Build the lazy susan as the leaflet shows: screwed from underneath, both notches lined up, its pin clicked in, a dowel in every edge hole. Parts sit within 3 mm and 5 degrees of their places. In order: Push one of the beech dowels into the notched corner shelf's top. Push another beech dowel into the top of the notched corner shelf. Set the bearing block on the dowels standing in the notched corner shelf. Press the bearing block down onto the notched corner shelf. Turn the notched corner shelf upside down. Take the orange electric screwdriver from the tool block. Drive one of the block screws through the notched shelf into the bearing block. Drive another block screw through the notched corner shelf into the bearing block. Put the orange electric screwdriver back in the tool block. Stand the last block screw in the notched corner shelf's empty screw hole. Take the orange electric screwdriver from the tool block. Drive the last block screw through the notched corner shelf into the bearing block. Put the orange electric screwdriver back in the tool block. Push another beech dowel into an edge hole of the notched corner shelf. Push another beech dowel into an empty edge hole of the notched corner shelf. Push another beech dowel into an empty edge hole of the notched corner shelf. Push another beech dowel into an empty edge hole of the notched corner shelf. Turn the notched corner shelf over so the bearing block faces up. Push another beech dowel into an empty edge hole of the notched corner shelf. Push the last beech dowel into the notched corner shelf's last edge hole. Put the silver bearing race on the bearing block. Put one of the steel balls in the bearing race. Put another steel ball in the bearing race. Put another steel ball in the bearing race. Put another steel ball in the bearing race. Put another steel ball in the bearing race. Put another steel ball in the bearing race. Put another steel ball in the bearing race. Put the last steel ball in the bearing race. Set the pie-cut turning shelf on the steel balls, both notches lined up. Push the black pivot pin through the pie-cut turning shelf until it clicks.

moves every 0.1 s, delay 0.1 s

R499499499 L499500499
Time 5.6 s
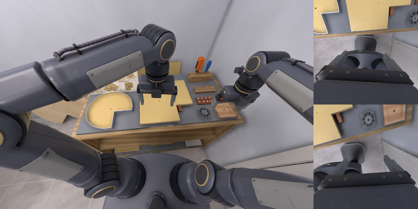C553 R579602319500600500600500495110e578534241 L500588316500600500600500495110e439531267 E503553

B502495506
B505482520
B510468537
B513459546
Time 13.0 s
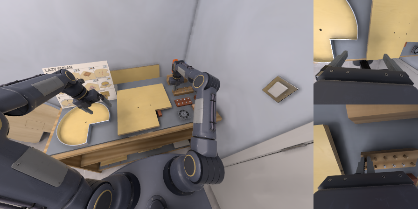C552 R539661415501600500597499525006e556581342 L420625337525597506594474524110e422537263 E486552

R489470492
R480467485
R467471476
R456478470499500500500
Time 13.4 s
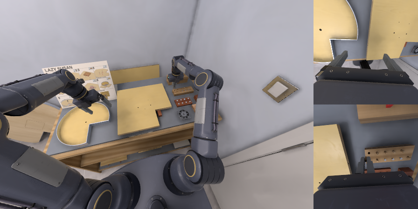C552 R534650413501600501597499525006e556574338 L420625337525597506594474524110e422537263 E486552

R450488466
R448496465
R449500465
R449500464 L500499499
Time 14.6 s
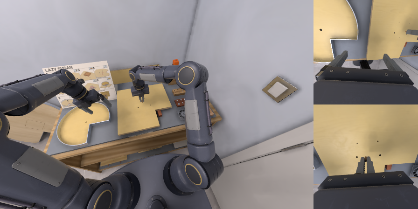C552 R472646370501600500597499525006e530559327 L420625338525597506594474524110e423537264 E486552

R490505492
R498501497
hold
hold
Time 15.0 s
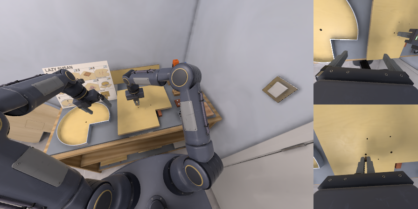C552 R465649366501600500597499525006e526560327 L420625338525597506594474524110e423537264 E486552

hold
hold
hold
R502500500
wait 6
R500506499
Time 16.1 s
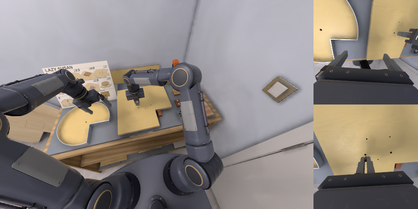C552 R466649366501600500597499525006e526560327 L420625338525597506594474524110e423537264 E486552

R500513499
R500514499
R501510499
R501508499
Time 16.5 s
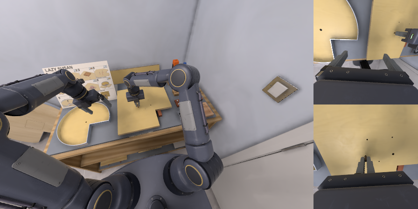C552 R466653366501600500597499525006e525561328 L420625338525597506594474524110e423537264 E486552

R500507499
hold
hold
R501502498
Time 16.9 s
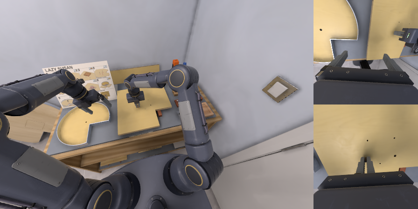C552 R465656366500600500597500525006e525562329 L420625338525597506594474524110e423537264 E486552

hold
hold
hold
R501499499500500500500
hold
hold
hold
R501499499500500500514
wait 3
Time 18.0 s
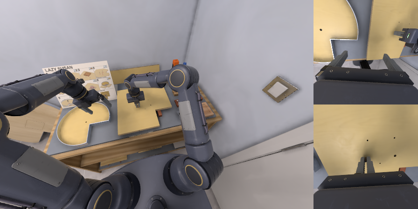C552 R465656366500600500597500525007e525562328 L420625338525597506594474524110e423537264 E486552

hold
hold
R500498500
R500494499
R501490498
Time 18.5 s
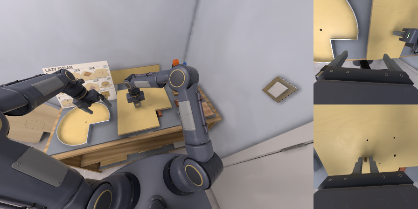C552 R465655366500600500597500525020e525562328 L420625338525597506594474524110e423537264 E486552

R501488498
R501490499
hold
hold
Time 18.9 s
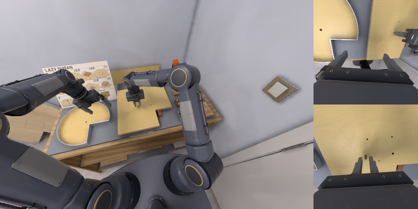C552 R465651366500600500597500525020e526560327 L420625338525597506594474524110e423537264 E486552

R501500499500500501480
hold
hold
R500499499
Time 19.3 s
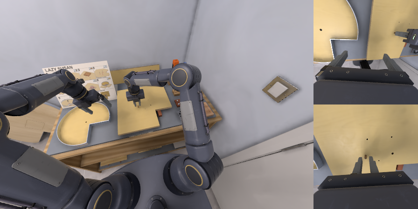C552 R466651366500600500597500525020e526560327 L420625338525597506594474524110e423537264 E486552

hold
hold
hold
R501503500
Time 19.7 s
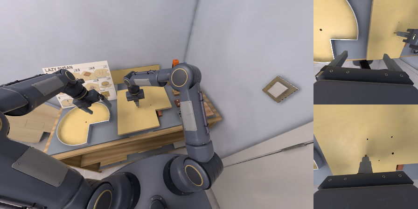C552 R465651366500600500597500525000e526560327 L420625338525597506594474524110e423537264 E486552

R501507500
R501509499
R501509499
R501512499
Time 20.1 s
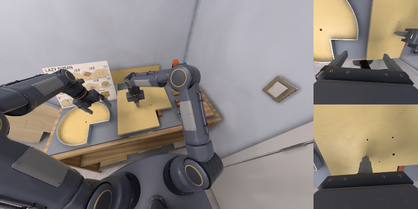C552 R465653366499600501597501525000e526561328 L420625338525597506594474524110e423537264 E486552

R501515499
R501517499
R501519499
R501520499
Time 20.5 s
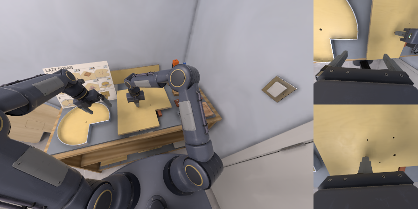C552 R465654367499600501597501525000e525562329 L420625338525597506594474524110e422537265 E486552

hold
hold
hold
hold
R502508499
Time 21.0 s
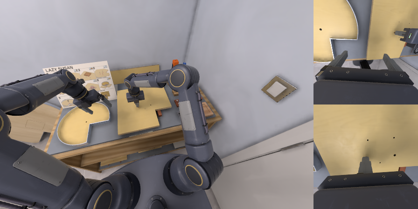C552 R465654367499600501597501524000e525562329 L420625338525597507594474524110e422537265 E486552

R504495500499500499520
R514482507
R527470515
R542475523
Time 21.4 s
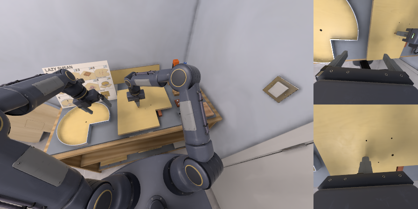C552 R468651367500600500597500525000e527560327 L420625338525597506594474524110e423537264 E486552

R551486530
R555495534
R557498535e531506508
R557500534
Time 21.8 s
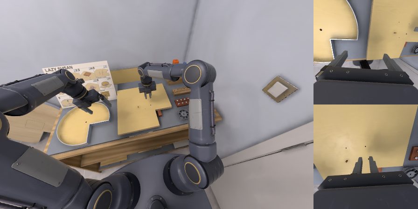C552 R487644380500600500597500525020e539558328 L420625338525597506594474524110e423537264 E486552

R556500534
R556500534
R555500534
R556500534
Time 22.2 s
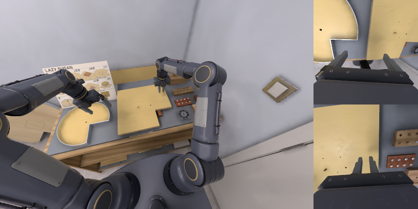C552 R512644396500600500597500525020e550562331 L420625338525597506594474524110e422537264 E486552

R557501534
R552507531
R547514529
R535518521
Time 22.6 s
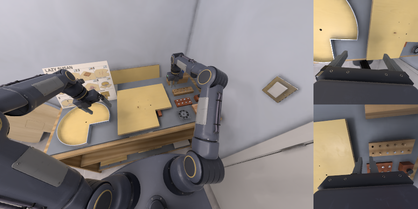C552 R535646410499600500597501524020e557571336 L420625338525597506594474524110e422537264 E486552

R522517513
R510510506
hold
hold
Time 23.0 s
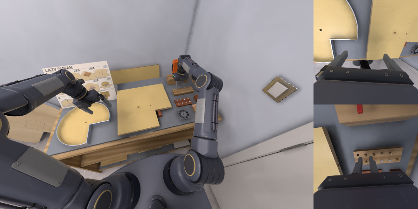C552 R546653417500600500597500524020e558580341 L420625337525597506594474524110e422537263 E486552

hold
R500499499
hold
R499499499
hold
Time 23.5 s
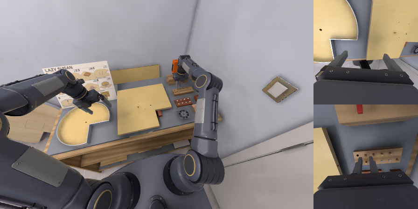C552 R546653417500600500597500524020e558580341 L420625337525597506594474524110e422537264 E486552

hold
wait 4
R500509498
R500518498
R501521498
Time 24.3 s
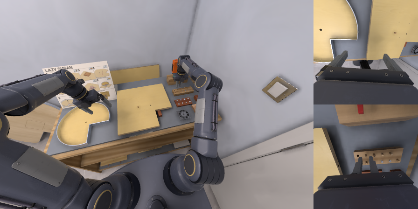C552 R546654417500600500597500524020e558580341 L420625338525597506594474524110e422537264 E486552

R501517499
R500510499
R500503499
hold
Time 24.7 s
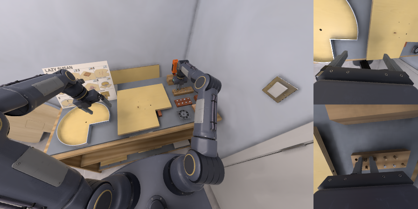C552 R546661417500600500597500524020e559583342 L420625337525597506594474524110e422537264 E486552

hold
R500499499500500500480
hold
hold
hold
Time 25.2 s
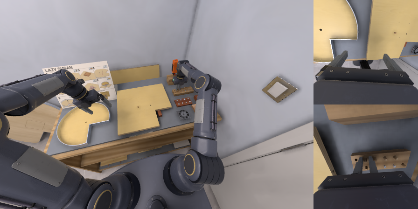C552 R546662417500600500597500524010e559583342 L420625337525597506594474524110e422537264 E486552

R499497499
R499489498
R498479497
R492469492
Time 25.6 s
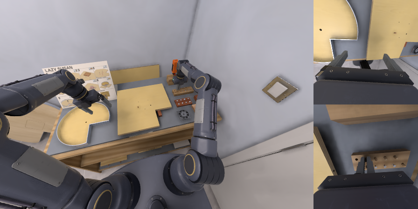C552 R546660417500600500597500524006e559582342 L420625337525597506594474524110e422537263 E486552

R483466485e499478489
R470470476e498472485
R460480468
R454489463
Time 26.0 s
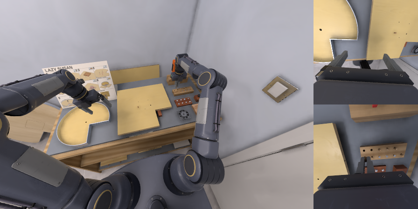C552 R538647411500600500597500524006e558572337 L420625337525597506594474524110e422537264 E486552

R452496461
R452499461
R452500461
R453499461
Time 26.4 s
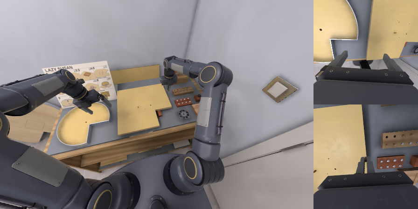C552 R518645395500600500597500524006e554561330 L420625338525597506594474524110e422537264 E486552

R454500462
R455502464
R459506467e484497498
R471509476
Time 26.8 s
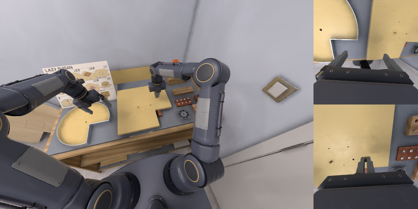C552 R498645379500600500597500524006e546555325 L420625338525597506594474524110e422537264 E486552

R481510484
R491506491
hold
hold
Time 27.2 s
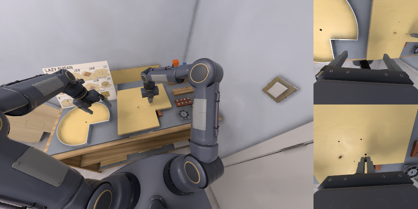C552 R489649372500600500597500525006e542555326 L420625338525597506594474524110e423537264 E486552

hold
hold
hold
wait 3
R500507500
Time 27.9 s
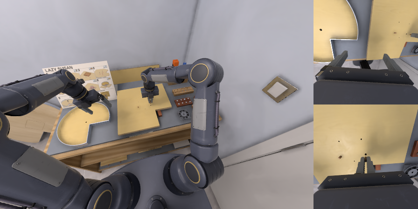C552 R489649372500600500597500524006e542555326 L420625338525597506594474524110e423537264 E486552

R500514500
R501515500
R501511499
R500508499
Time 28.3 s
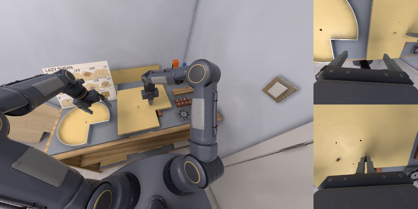C552 R489654372500600500597500524006e541557327 L420625338525597506594474524110e423537264 E486552

R500506499
R500503499
hold
hold
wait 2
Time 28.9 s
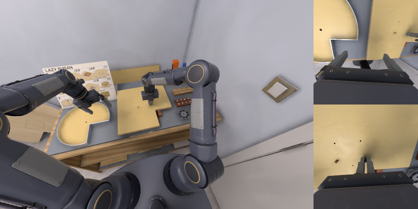C552 R489656372500600500597500524006e540558328 L420625338525597506594474524110e423537264 E486552

R500499499500500500500
hold
hold
hold
R500499499500500500514
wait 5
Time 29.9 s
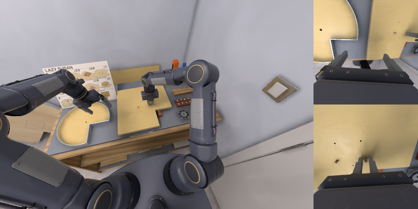C552 R488656372500600500597500524020e540558328 L420625338525597506594474524110e423537264 E486552

R501498499
R501494499
R501490499500499500500
R501488500
R501490499
